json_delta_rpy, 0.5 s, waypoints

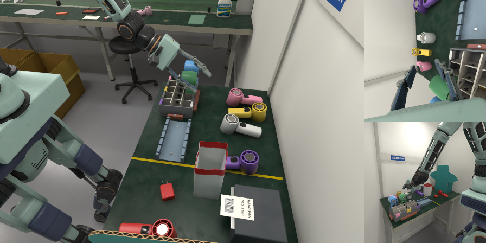R 495 328 943, 79 -2 -61, -59 -28 -76, 62. Base. Camera 555 -301 1362, -14 70 -71, 98 18 -1

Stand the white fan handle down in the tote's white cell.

{"arm": {"position": {"x": 54.4, "y": -38.4, "z": -8.6}, "rotation": {"roll": 23.7, "pitch": 24.2, "yaw": -28.2}}, "base": {"forward": -0.2, "left": -0.5, "turn_left": 0.0}}
